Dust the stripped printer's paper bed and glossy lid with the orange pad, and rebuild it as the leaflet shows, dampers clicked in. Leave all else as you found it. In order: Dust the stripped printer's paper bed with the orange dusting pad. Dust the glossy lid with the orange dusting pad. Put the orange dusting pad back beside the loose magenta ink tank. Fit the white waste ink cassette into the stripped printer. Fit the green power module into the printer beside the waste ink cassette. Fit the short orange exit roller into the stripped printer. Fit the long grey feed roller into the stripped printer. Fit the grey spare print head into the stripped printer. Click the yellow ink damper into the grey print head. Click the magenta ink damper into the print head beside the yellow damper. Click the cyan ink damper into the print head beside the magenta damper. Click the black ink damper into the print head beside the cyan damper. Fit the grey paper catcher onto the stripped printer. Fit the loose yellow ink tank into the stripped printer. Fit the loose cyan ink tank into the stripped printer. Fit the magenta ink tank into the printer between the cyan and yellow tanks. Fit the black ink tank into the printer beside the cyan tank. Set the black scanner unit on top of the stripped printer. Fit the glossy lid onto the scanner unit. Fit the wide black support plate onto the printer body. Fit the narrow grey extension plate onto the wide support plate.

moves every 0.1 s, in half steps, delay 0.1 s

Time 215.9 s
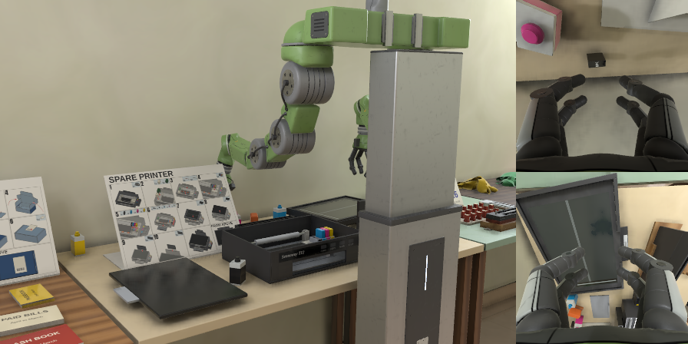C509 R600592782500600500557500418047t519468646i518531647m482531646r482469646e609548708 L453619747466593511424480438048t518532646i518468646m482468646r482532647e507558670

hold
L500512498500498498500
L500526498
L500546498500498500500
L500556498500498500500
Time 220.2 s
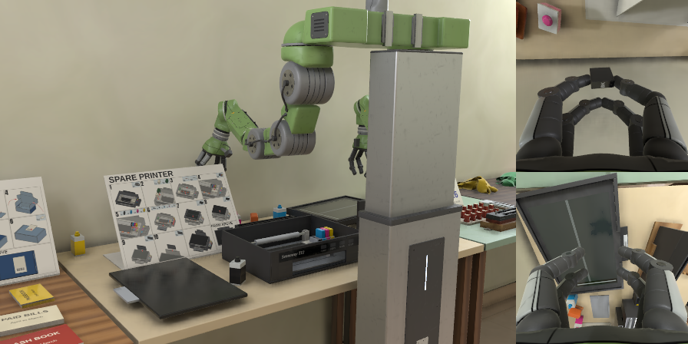C509 R600592782500600500557500418047t519468646i518531647m482531646r482469646e609548707 L449585741465593509422477442026t518520645i518478646m482495641r482505641e504549669

L453422423488520503500
L453426421488520503500
L453424421486520503500
L455424424486520503500
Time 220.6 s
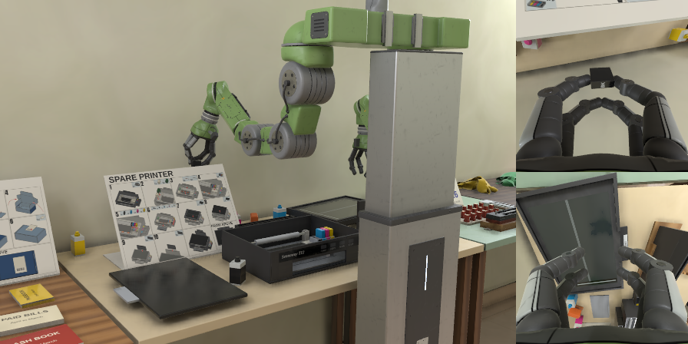C509 R600592782500600500557500418047t519468646i518531647m482531646r482469646e609548708 L440570727465593507415471455026t518520645i518478646m482495641r482505641e499545664

L455424424486520503500
L455426422488520505500
L453426421488518503500
L453428421488518503500
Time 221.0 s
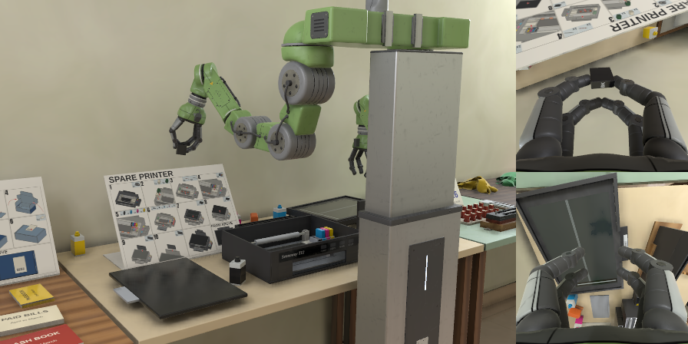C509 R600592782500600500557500418047t519468646i518531647m482531646r482469646e609548708 L430554711463593504411465471026t518520645i518478646m482495641r482505641e494538659

L451430421488516503500
L449434421490514503500
L445436421492510503500
L443446418494506503500
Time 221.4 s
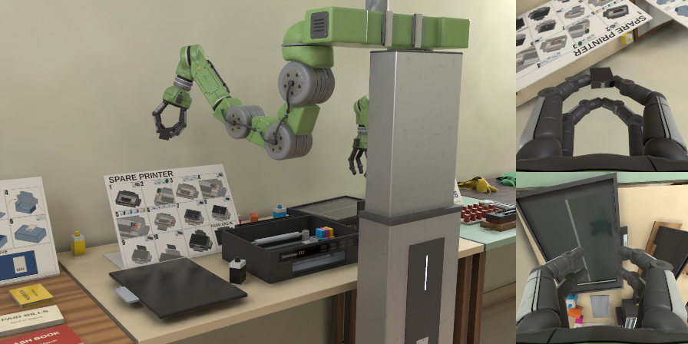C509 R600592782500600500557500418047t519468646i518531647m482531646r482469646e609548708 L420540696462592501409462484026t518520645i518478646m482495641r482505641e488530654

L441458422
L450474437502496502500
L462492456504492502500
L476502474504490502500
